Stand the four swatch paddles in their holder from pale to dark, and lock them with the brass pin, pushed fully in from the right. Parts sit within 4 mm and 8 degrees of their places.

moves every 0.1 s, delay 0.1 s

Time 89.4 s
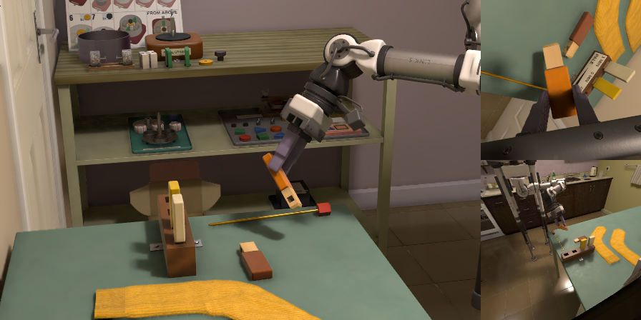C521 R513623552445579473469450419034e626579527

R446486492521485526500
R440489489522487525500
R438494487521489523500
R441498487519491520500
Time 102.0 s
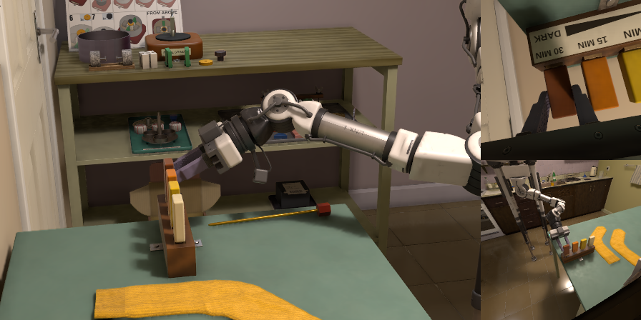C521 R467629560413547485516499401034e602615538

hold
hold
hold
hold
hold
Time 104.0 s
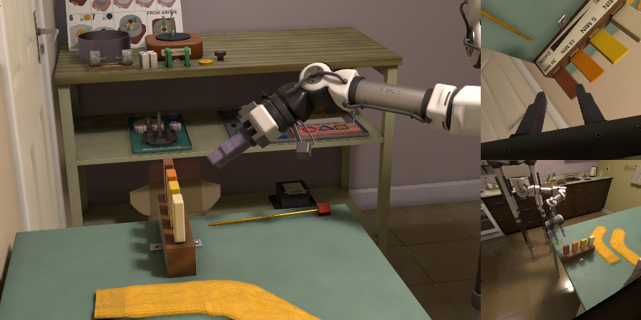C521 R489623563419557486479450416047e616588528

R528504505472524486500
R528504504473525487500e510442507
R528505504473526487500
R529505504474526487500e511460509
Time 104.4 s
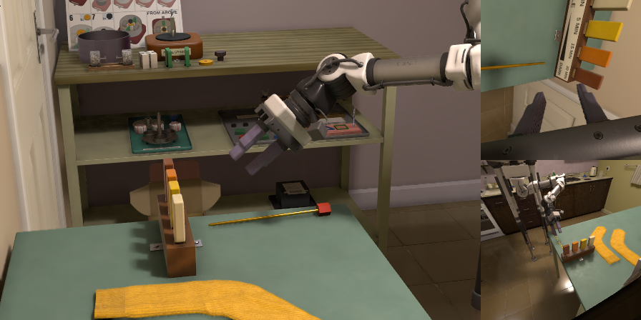C521 R501625564426566487444429456048e621565529

R529505505475527487500e514482505
R528504505475528487500e517495501
R528504504476528488500e519500500
R528504504477529488500e519501500
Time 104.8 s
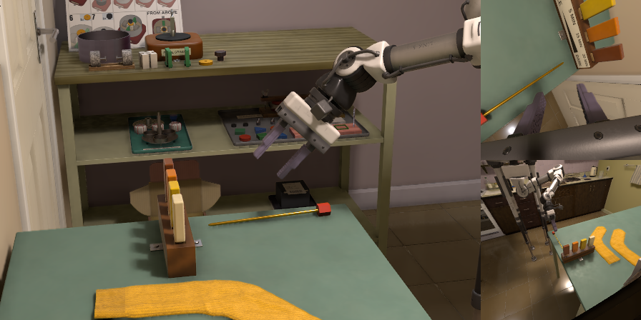C521 R513627566434574488425435510048e627554531

R528504504477530488500e518501501
R529504504478531488500e516495504
R529505504479532488500e517495504
R528508504480532488500e516498502
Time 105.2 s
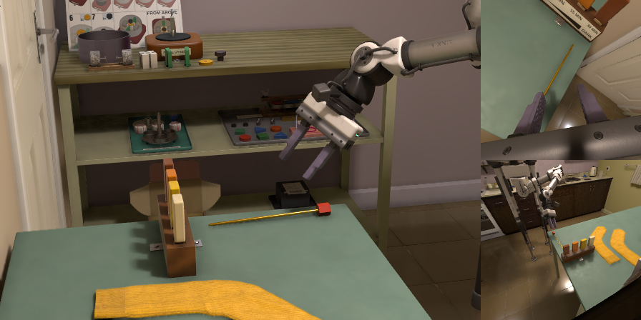C521 R526628567442581489432459560048e635554531

R528513504481532488500e514502501
R525517503483530490500e510501502
R522519503486526491500e508510499
R516516502490519494500e506511498
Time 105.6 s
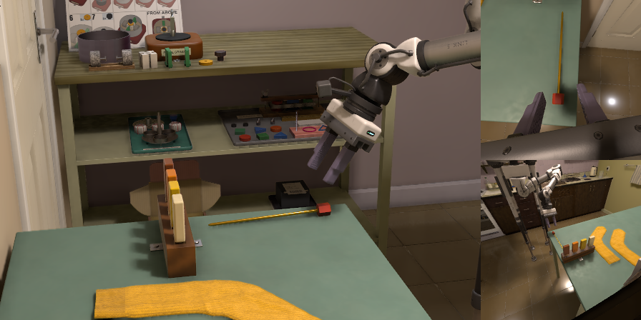C521 R537633569451587491463489592048e642554532

R510511501494512496500e503505499
R504505500
hold
hold
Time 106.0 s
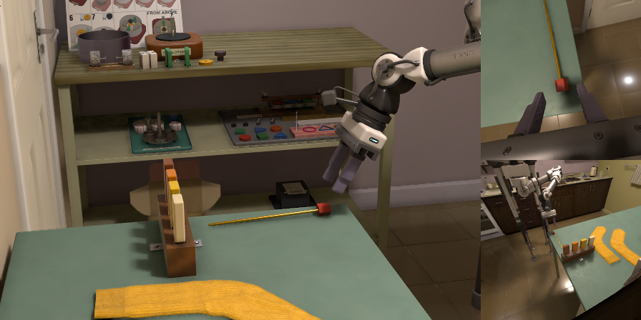C521 R542638569454589491482500598048e643557532

R500500500
R500502500
R498509499
R495518499500501500500
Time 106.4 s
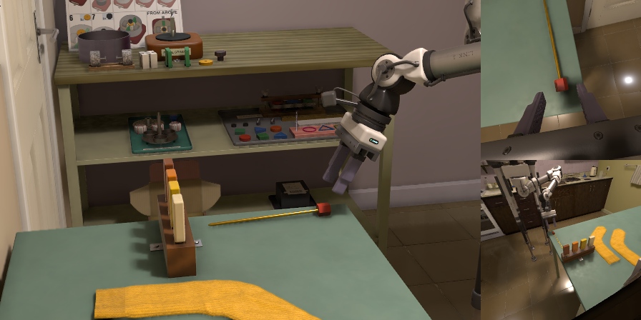C521 R542639569455589491482500598048e643557532

R492524499
R492525498500500500483
R494519498
R496512499
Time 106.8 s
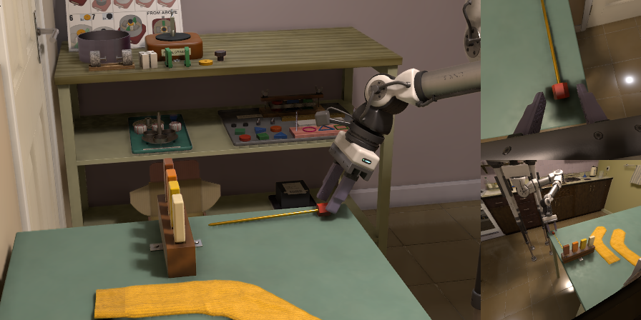C521 R539649569455589492482500598047e639564529

R498506500
R499502500
hold
R500499500500500500469
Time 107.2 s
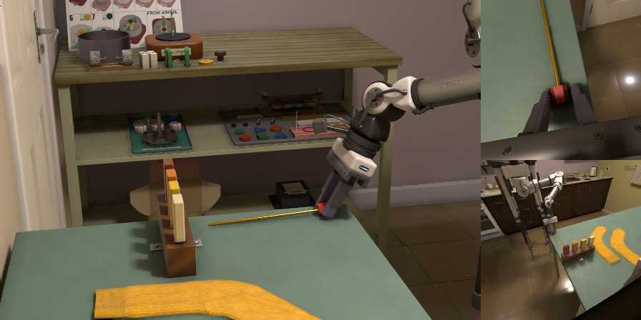C521 R538651569455589492482500598031e637566529

hold
R500500500
hold
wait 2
R497494503500498500500
